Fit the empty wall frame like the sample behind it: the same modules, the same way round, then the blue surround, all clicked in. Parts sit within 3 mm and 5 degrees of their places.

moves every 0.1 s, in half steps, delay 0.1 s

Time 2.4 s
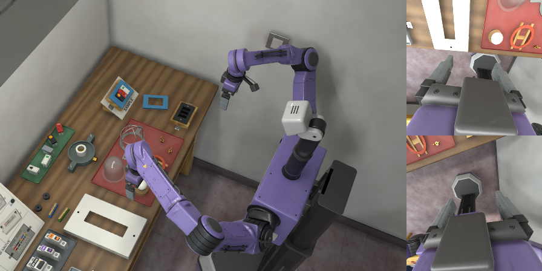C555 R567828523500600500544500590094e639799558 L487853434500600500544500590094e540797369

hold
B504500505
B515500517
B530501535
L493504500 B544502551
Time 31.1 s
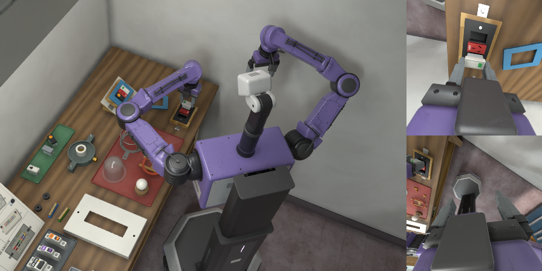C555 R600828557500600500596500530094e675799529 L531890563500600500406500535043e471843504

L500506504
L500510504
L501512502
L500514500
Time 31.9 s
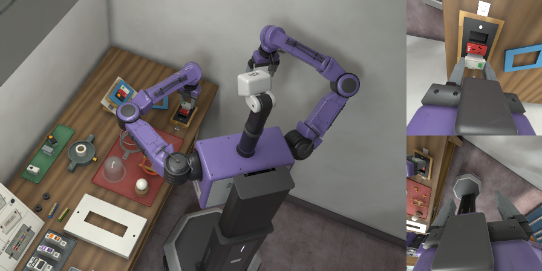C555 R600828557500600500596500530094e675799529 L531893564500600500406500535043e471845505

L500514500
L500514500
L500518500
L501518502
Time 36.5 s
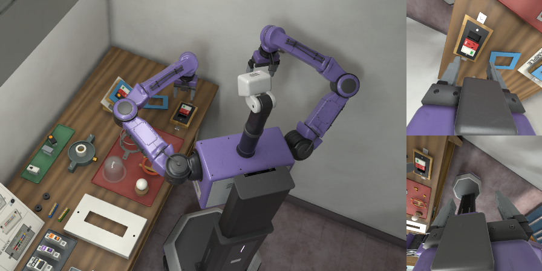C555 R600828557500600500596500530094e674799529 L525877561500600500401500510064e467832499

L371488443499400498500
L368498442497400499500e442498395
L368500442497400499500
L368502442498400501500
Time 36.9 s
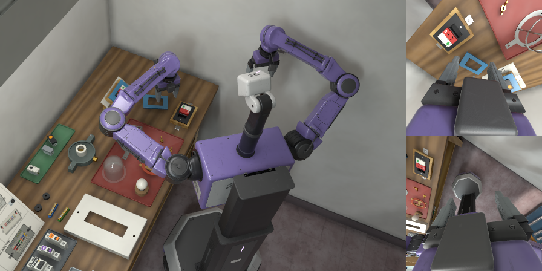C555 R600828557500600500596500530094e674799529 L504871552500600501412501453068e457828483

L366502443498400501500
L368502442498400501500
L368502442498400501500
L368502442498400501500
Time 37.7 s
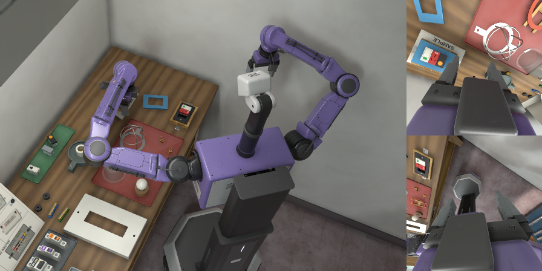C555 R600828557500600500596500530094e674799529 L463871535501600500500500400068e448833454

L362502441498404501500
L357502440498420501500
L349502435498438501500
L342502433498462501500
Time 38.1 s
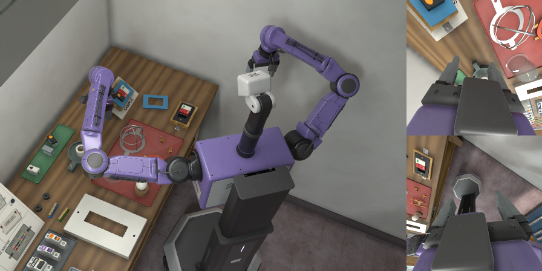C555 R600828557500600500596500530094e674799529 L442871526501600500550500413068e448838445

L341502431
L340504429
L344512431
L352538436
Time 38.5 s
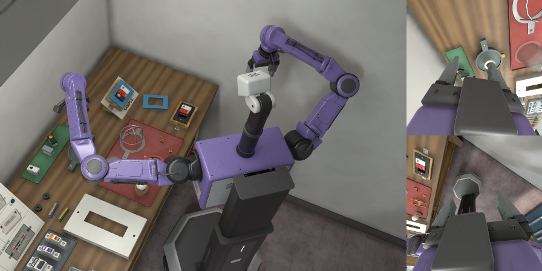C555 R600828557500600500596500530094e674799529 L417871515501600500564499423068e448840441

L368568442
L401594457
L436606470
L467596486
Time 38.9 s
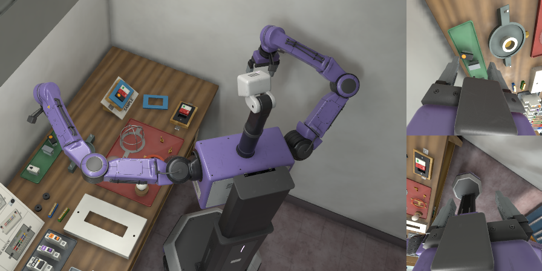C555 R600828557500600500596500530094e674799529 L396879506502600500564499423068e448840443

L486574493
L494546499
hold
L500508500
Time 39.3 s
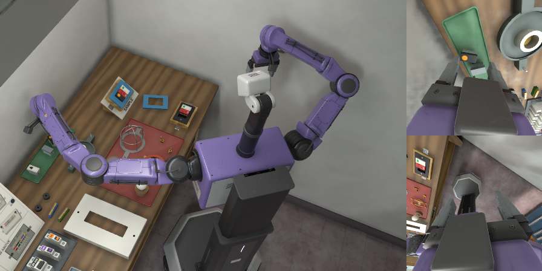C555 R599828557500600500596500530094e674799529 L392892504501600500564499423068e448842442

hold
hold
hold
L499502498500500500508
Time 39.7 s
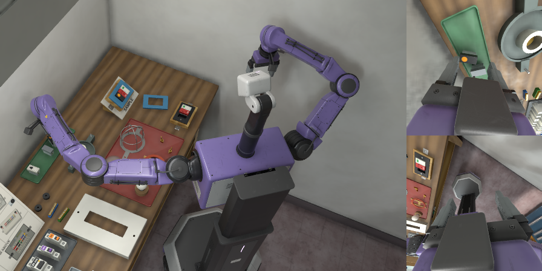C555 R600828557500600500596500530094e674799529 L392893504500600500564500423068e448842442

L496506498
L493510497
L493512497
L496514498501498502500
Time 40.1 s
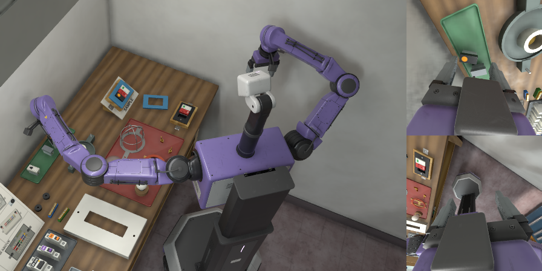C555 R600828557500600500596500530094e674799529 L392894504500600500564500423076e448842442

L497514499
L499514498
L500514500
L499516498
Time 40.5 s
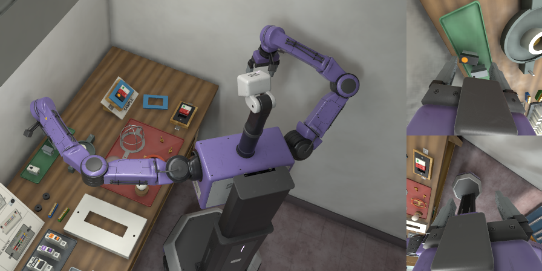C555 R600828557500600500596500530094e674799529 L391896504500600500564500423076e448843442

L500516500
L500516500
L500514500
hold
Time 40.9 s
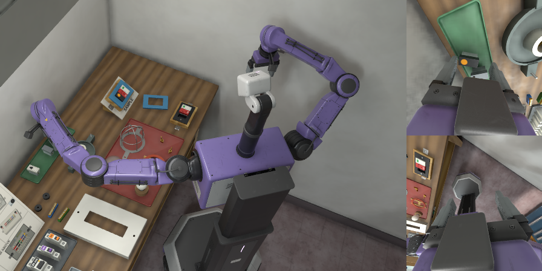C555 R600828557500600500596500530094e674799529 L391899504500600500564500423076e448843442

hold
L500502500
hold
hold
L500500500500500500460
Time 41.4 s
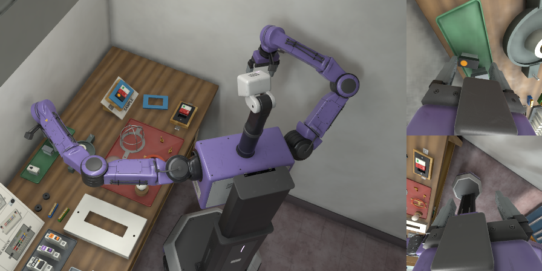C555 R600828557500600500596500530094e674799529 L391900504500600500564500423076e448843442

L500500500500500500460
L500500500500500500460
L500498500500500500490
L502498499500500500490
L502498499500500500490
hold
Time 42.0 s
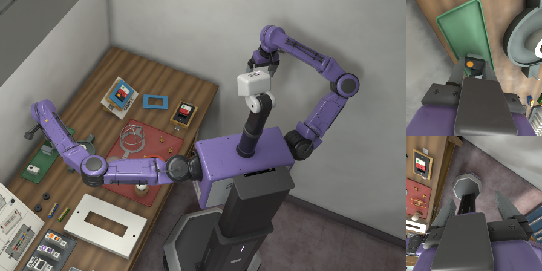C555 R600828557500600500596500530094e674799529 L391900504500600500564500423043e448843442

L500500500
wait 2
L500478500
L500452500
L500416500500498500500
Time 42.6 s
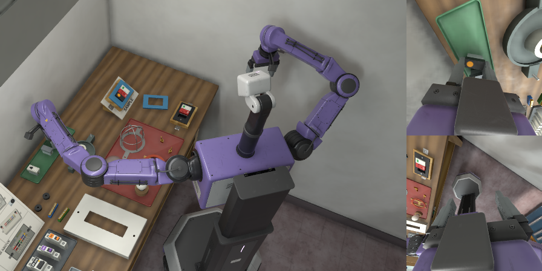C555 R599828557500600500596500530094e674799529 L391900504500600500564500423043e448843442

L503388501
L513362506499494498500
L530352509499490498500
L563366521499488498500
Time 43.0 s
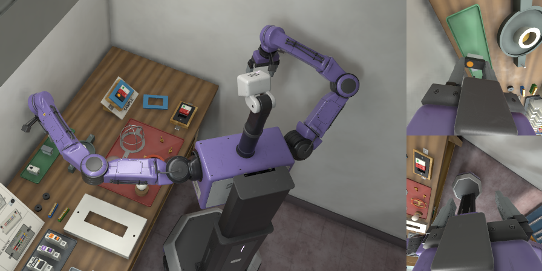C555 R599828557500600500596500530094e674799529 L391887504500600500565501424043e448841443

L599392532500486500500
L631430544498486501500
L650462551500484500500
L659486555499484498500
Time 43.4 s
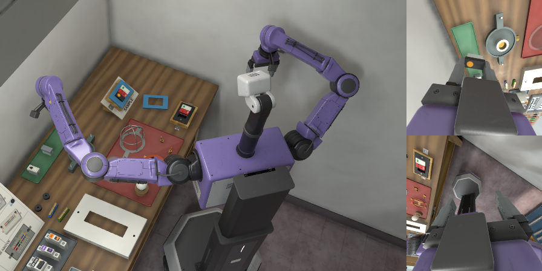C555 R600828557500600500596500530094e674799529 L404866508499600501570501429043e448838442

L663498554499484498500
L664502556498484497500e498500508
L666502555501484497500
L667502557501484497500
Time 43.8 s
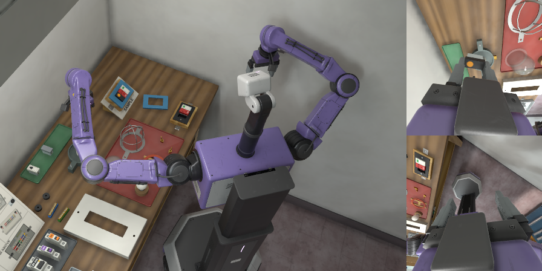C555 R599828557500600500596500530094e674799529 L428864517498600500576501435043e448838441

L667502557501484497500
L666502555501484497500
L666502555501484497500
L666502555501484497500
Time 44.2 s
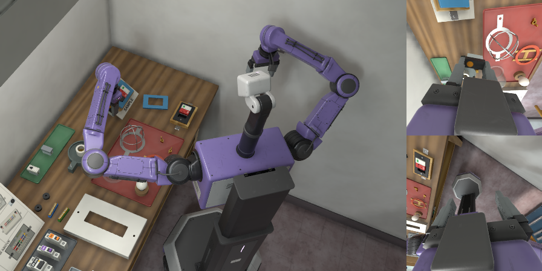C555 R600828557500600500596500530094e674799529 L453864526499600500581501442043e448835446

L666502555501484497500e515446578
L666502555501484497500e522446590
L666504555501484497500e531444599
L666504555501484497500e541442604
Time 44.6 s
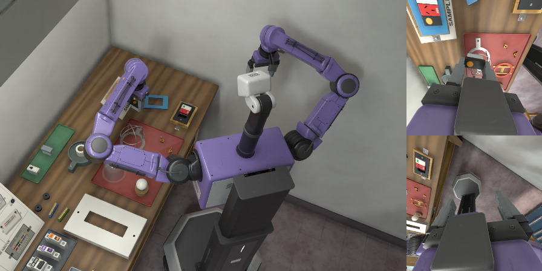C555 R600828557500600500596500530094e674799529 L478864534499600500586501449043e450826457

L666504555501486497500e551444610
L666510555501484497500
L661524554501486497500
L643558548501486497500
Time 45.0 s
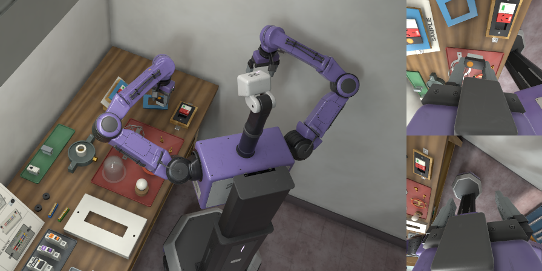C555 R600828557500600500596500530094e674799529 L500864542499600500590501456043e457817474

L618592539501488497500e551508593
L580616525501490497500e529532571
L546620513e511546550
L520602506e501544531
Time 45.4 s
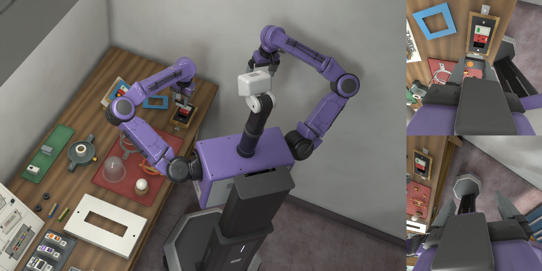C555 R600828557500600500596500530094e674799529 L523875550499600500593501463043e466815489

L508578502
L504548500
hold
hold
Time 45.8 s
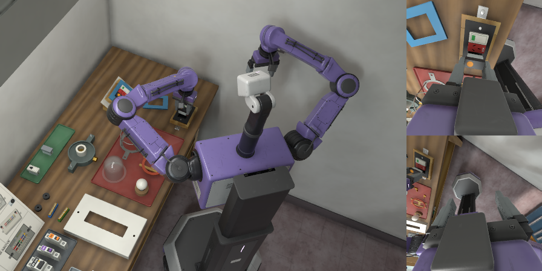C555 R599828557500600500596500530094e674799529 L526888551500600500593500464043e466821493

hold
hold
L500502500
L499504498
L498508497
